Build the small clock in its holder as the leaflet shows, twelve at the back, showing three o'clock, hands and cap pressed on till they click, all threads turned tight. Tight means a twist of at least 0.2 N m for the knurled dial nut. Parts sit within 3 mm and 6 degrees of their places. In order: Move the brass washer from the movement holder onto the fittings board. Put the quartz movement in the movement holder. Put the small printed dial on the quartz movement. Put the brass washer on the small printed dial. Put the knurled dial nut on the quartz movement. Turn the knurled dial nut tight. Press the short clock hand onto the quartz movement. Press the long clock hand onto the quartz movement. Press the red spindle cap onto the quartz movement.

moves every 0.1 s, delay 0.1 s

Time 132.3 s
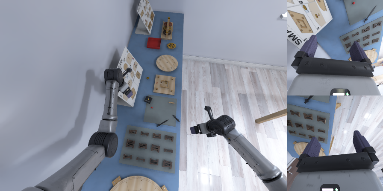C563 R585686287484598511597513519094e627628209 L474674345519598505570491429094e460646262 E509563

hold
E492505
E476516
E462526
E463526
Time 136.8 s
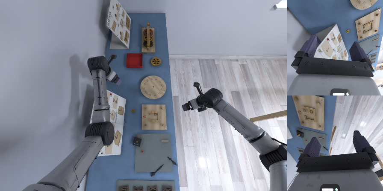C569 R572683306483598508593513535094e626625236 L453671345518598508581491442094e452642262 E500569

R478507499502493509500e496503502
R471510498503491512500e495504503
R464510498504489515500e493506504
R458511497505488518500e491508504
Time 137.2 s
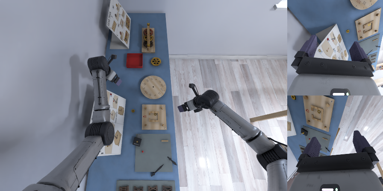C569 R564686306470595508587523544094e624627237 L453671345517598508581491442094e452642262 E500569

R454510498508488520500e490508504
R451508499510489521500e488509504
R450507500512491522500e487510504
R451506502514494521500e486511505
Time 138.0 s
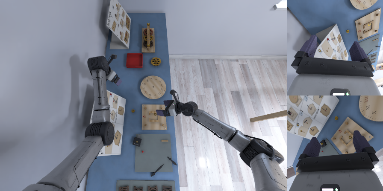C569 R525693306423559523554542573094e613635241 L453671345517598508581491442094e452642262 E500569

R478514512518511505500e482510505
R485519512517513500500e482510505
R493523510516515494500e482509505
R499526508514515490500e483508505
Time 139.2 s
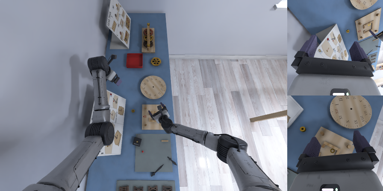C569 R522721313467554578583477551094e593645246 L453671345517598508581491442094e452642262 E500569

R507509496500503491500
R504505497500502494500
hold
R500500500
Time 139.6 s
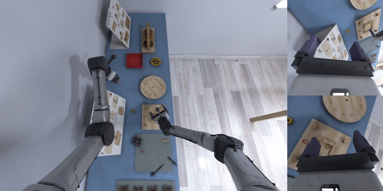C569 R525725311479558579581466547094e591646246 L453671345517598508581491442094e452642262 E500569

hold
hold
R500502500500500500460
R500504500500500500460
R499507500499500501460
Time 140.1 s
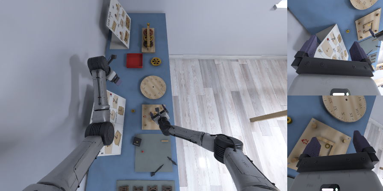C569 R525725311479558579581465547094e590646246 L453671345518598508581491442094e452642262 E500569

R499510500
R500512500500500500460
R500512499500500500460
R499512499500500500460
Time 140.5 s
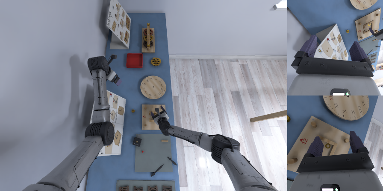C569 R525729311479558579581466547072e588647245 L453671345517598508581491442094e452642262 E500569

R500512500500500500467
R500511500
R500509500
R500508500
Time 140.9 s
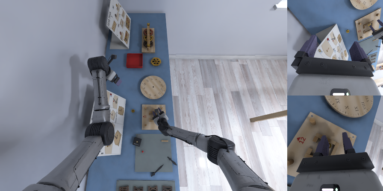C569 R525734311478558579582466547036e584649245 L453671345517598508581491442094e452642262 E500569

R500507500
R500505500
R500504500
R499502498
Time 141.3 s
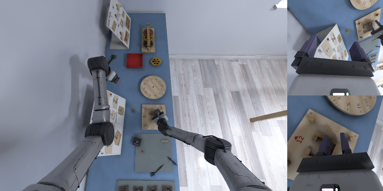C569 R525737311478558579582466547030e581650244 L453671345517598508581491442094e452642262 E500569

R496500496
R494500493
R492500492
R493501492e498501501
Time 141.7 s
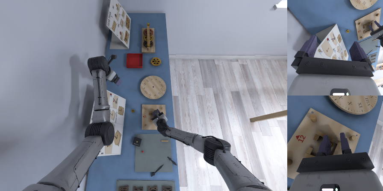C569 R524737309478558579582466547029e581650244 L453671345518598508581491442094e452642262 E500569

R494500494
R497498498
R498496499499500501500
R498494499497500506500
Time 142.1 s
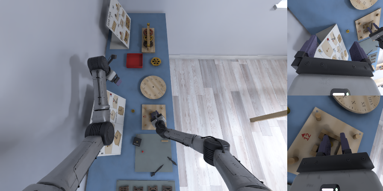C569 R521737307478558579581466547030e580650244 L453671345517598508581491442094e452642262 E500569

R497494499494500511500
R496496498491500515500
R494497497490499517500
R495498497492500515500
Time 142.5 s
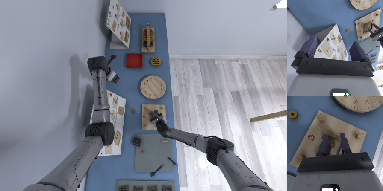C569 R520735306470561574585482549030e584649244 L453671345518598508581491442094e452642262 E500569

R496498497494500511500
hold
hold
R501500500499500500500
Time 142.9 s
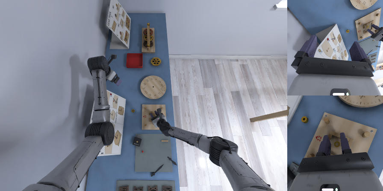C569 R518734305460561568586500550030e587648243 L453671345518598508581491442094e452642262 E500569

hold
hold
R499502500501498500500
R499503500501497500500
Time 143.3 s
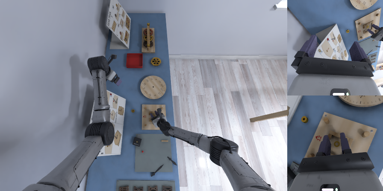C569 R518734305460562568587501550030e587648243 L453671345518598508581491442094e452642262 E500569

R499505501501496500500
R499507501500495500500
R499509500500495500500
R499509499
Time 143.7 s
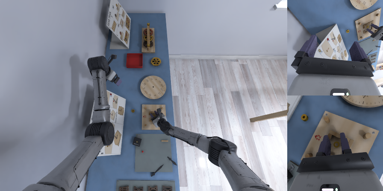C569 R518736306456561566583500555030e585649243 L453671345517598508581491442094e452642262 E500569

R500508499500498500500
R500505500
R500502501
hold
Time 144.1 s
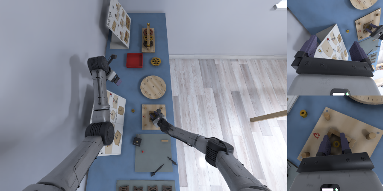C569 R518739305454561564581500558029e583650242 L453671345517598508581491442094e452642262 E500569

R500502501500500500485
hold
hold
hold
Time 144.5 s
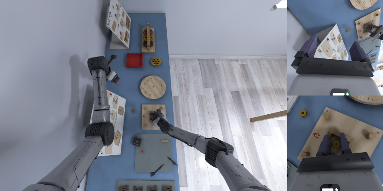C569 R518739305454561564581500558029e583650242 L453671345518598508581491442094e452642262 E500569

hold
hold
hold
R500502498500500500496
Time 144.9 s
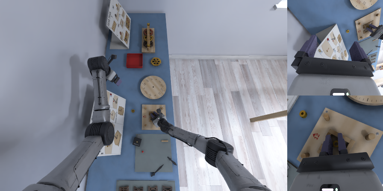C569 R518739306454561564581500558018e583650242 L453671345518598508581491442094e452642262 E500569

hold
hold
hold
R500498499
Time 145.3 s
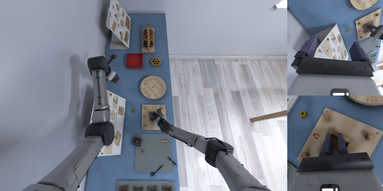C569 R518739306454561565581500558018e583650242 L453671345518598508581491442094e452642262 E500569

R500494498
R500486495500503500500
R500481488500506500500
R501481474500510500500
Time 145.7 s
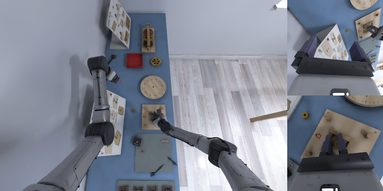C569 R518735304456561566583500556018e586649242 L453671345518598508581491442094e452642262 E500569

R502485460500515500500
R502495448500519500500
R502504442500522500500
R502512440501523500500
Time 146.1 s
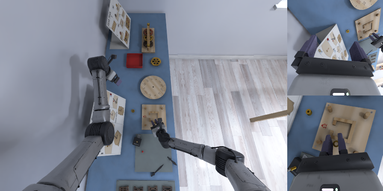C569 R519730287472562574593500536018e592650233 L453671345518598508581491442094e452642262 E500569

R502516442501522500500
R502518450500519500500
R502516461500515500500
R502512476500510500500
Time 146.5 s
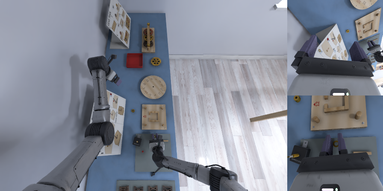C569 R520737264494561579600500507018e585656214 L453671345518598508581491442094e452642262 E500569

R501508487500505500500
R501504496500502500500
hold
hold
